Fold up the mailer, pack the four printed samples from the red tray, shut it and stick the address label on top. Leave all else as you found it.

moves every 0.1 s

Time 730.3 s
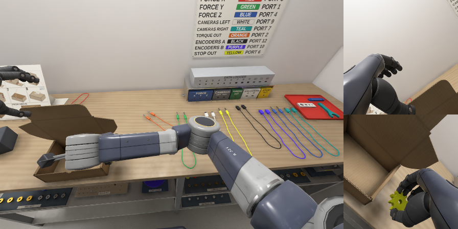C544 R442613315500600500471500596035t515521624i521570625m504572625r488565622l473567609e524578313 L402553326506576564493565424079t515501624i521406626m504406625r487406622l473406607e381565205 E495544

B499545500
B499541501
B499536501
B498530500
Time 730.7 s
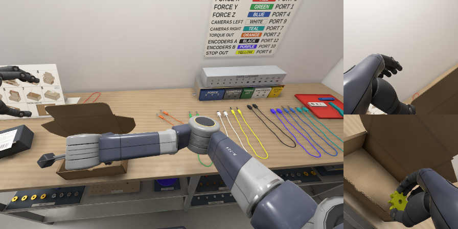C544 R442613315500600500471500596035t515521624i521570625m504572625r488565622l473567609e524578313 L402553326506576564493565424079t515501624i521406626m504406625r487406622l473406607e381565205 E495544

B499525500
B499519500
B500513500
B500507500
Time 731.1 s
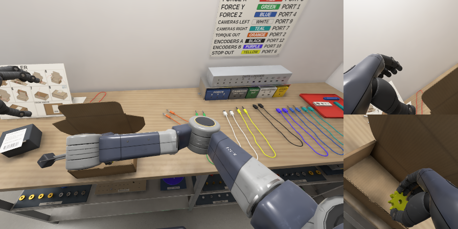C544 R442613315500600500471500596035t515521624i521570625m504572625r488565622l473567609e525578313 L403553326506576564493565424079t515501624i521406626m504406625r487406622l473406607e381565205 E495544

hold
hold
hold
hold
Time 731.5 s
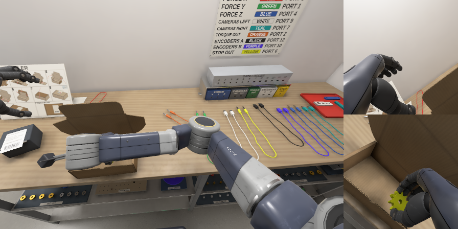C544 R442613315500600500471500596035t515521624i521570625m504572625r488565622l473567609e523578313 L402552326505576564493565424079t515501624i521406626m504406625r487406622l473406607e380565205 E495544

hold
hold
hold
hold
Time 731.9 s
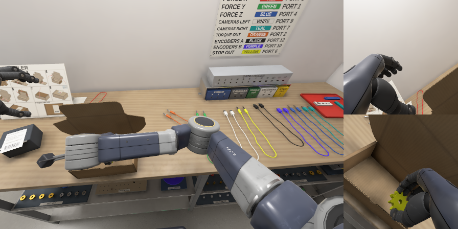C544 R442613315500600500471500596035t515521624i521570625m504572625r488565622l473567609e524578313 L402553326506576564493565424079t515501624i521406626m504406625r487406622l473406607e380566205 E495544

R507507515
R510516530500501500500
R509524528
R506529518
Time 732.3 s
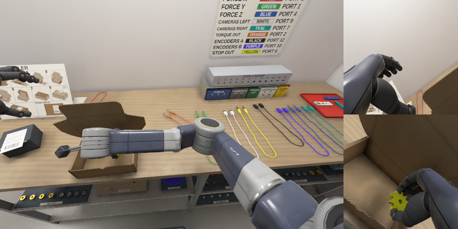C544 R444620324500600500471500596035t515521624i521570625m504572625r488565622l473567609e529581314 L402553326506576564493565424079t515501624i521406626m504406625r487406622l473406607e380565205 E495544

R503532510e507512498
R501533505e504511497
R500529503
R501524502
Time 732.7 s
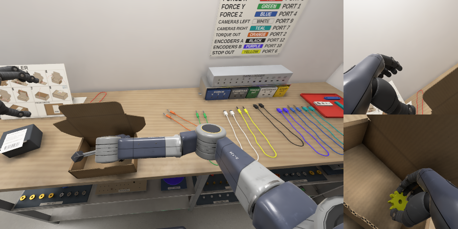C544 R445634328500600500471500596035t515521624i521570625m504572625r488565622l473567609e531587312 L402553326506576564493565424079t515501624i521406626m504406625r487406622l473406607e380565205 E495544

R501519500
R501513499
R501506499
hold
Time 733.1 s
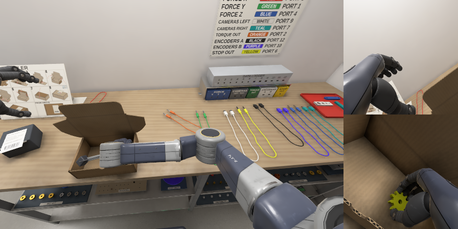C544 R445640328500600500471500596035t515521624i521570625m504572625r488565622l473567609e531590311 L402553326506576564493565424079t515501624i521406626m504406625r487406622l473406607e380565205 E495544

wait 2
Rt501511498i500494499m500495499
Rt500504500i500498500m500498500
Rt500499500i500501500m500501500r500501500l500501500 L501499499
Rt500498500i500502500m500502500r500503500l500503500
Rt500497500i500504500m500504500r500504500l500504500
Rt500496500i500505500m500505500r500505500l500505500
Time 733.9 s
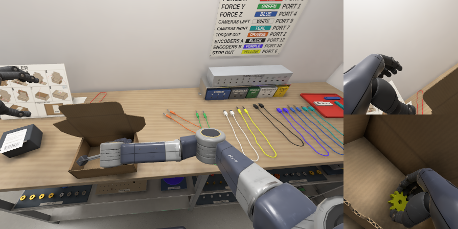C544 R445640328500600500471500596039t515519624i521572625m504574625r488568622l472570609e532590311 L402553326506576564493565424079t515501624i521406626m504406625r487406622l473406607e380566205 E495544

Rt500488500i500514500m500513500r500518500l501515500
Rt500487500i500515500m500513500
Rt500488500i500514500m500512500
Rt500497500i499509500m500508500l500503500
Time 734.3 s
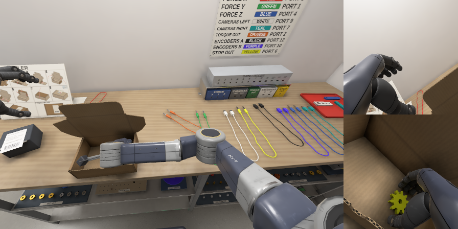C544 R445640328500600500471500596065t515506624i521587625m504586625r487585622l473584609e531590311 L402553326506576564493565424079t515501624i521406626m504406625r487406622l473406607e380566205 E495544

Rt500502500i499500500l499503500
Rt500504500i500496500m500503500
Ri500495500m500501501
R501498499i500499500
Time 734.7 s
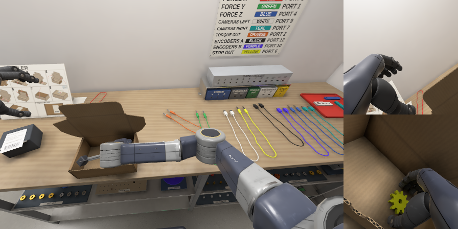C544 R445640328500600500471500596065t515508624i521586625m504590625r487585622l472587609e531590311 L402553326506576564493565424079t515501624i521406626m504406625r487406622l473406607e380566205 E495544

R501493499t500507500i500497500m500498500
R501479497t500513499i500494500m500496500
R502464495t501515499i500492500m500494500e496484506
R503456494t500495500i500501500m500497500e497479508
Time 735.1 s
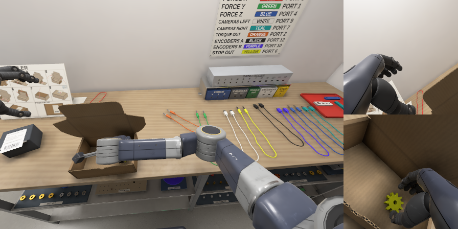C544 R445631327500600500471500596049t515519624i521581625m504586625r487585622l472587609e531586312 L402553326506576564493565424079t515501624i521406626m504406625r487406622l473406607e380565205 E495544

R506455494e499481507
R516462496e508485508
R529470498e521490509
R545481500e536499508
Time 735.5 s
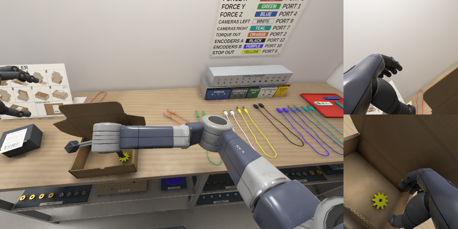C544 R452615326500600500471500596060t515510624i521584625m504585625r488585622l472587609e536580316 L402553326506576564493565424079t515501624i521406626m504406625r487406622l473406607e380565205 E495544

R557490502e550505506
R564495504e557509501
R566497506500501500500e561509495
R565498510e562508489
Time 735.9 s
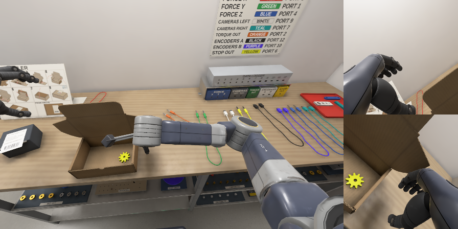C544 R474611328499600500472499596060t515509624i521584625m504585625r488585622l472587609e560583317 L402553326506576564493565424079t515501624i521406626m504406625r487406622l473406607e380566205 E495544

R563498514499501499500e561506484
R561497520499502499500e558505479
R559497526500503500500e553504474
R557497531500504500500e548503472
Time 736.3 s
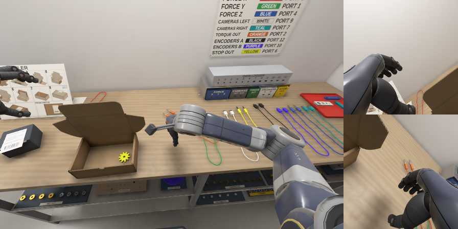C544 R501610335500600500474500597060t515509624i521584625m504585625r488585622l472587609e586586307 L402552326506576564493565424079t515501624i521406626m504406625r487406622l473406607e380566205 E495544

R556497534500504500500e539500473
R556498536500504500500e533499474
R556497537500505500500e527499476
R555497537500505500500e521498480
